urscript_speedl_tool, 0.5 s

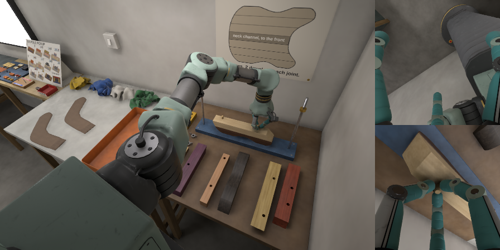R 242 682 653, 1 100 0, -98 1 22, 10, tips 0 -13 146, 11 6 146, -12 6 146. L -573 255 76, 0 100 0, 60 0 80, 142, tips 0 82 147, 71 -41 147, -71 -41 147. Base. Camera 787, -8 70 71, 99 11 0

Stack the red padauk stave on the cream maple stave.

speedl(in_tool([0.011, -0.004, -0.035, 0.00, 0.00, 0.00]), a=5) # right
rq_move(221) # right
set_thumb([0.000, -0.010, 0.000]) # right
set_index([0.006, 0.004, 0.000]) # right
set_middle([-0.008, 0.005, 0.000]) # right
speedl(in_tool([0.000, 0.000, 0.000, 0.00, 0.00, 0.00]), a=5) # left
rq_move(0) # left
set_thumb([0.000, 0.000, 0.000]) # left
set_index([0.000, 0.000, 0.000]) # left
set_middle([0.000, 0.000, 0.000]) # left
set_base([0.000, 0.000, 0.000])
